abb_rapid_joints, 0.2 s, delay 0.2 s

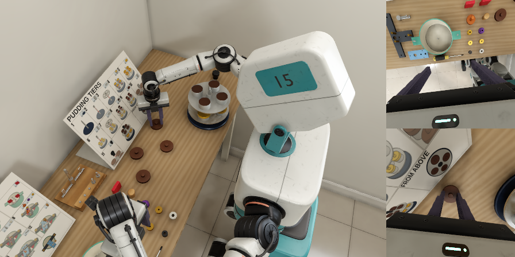R joints 97 23 -113 63 -74 75 -88, 586 -187 24, 0 0 -100, -82 -57 0, 36. L joints 130 75 -98 110 112 -115 40, 346 379 262, 0 0 -100, 0 -100 0, 128. Torso joints 300. Base. Camera 110 541 1123, 22 -55 -80, -92 -38 1
T_ROB_R: MoveAbsJ [97.2,23.1,-113.0,63.0,-74.3,75.4,-88.1], vmax, fine, tool0;
T_ROB_R: g_MoveTo 35.7;
T_ROB_L: MoveAbsJ [130.0,75.2,-97.5,110.5,111.7,-115.2,39.5], vmax, fine, tool0;
T_ROB_L: g_MoveTo 128.0;
Set_torso [300.0];
Set_base [0.0,0.0,0.0];

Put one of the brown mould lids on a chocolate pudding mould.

T_ROB_R: MoveAbsJ [97.2,23.0,-113.1,62.9,-74.3,75.4,-87.6], vmax, fine, tool0;
T_ROB_R: g_MoveTo 0.0;
Set_base [-0.1,0.0,0.0];
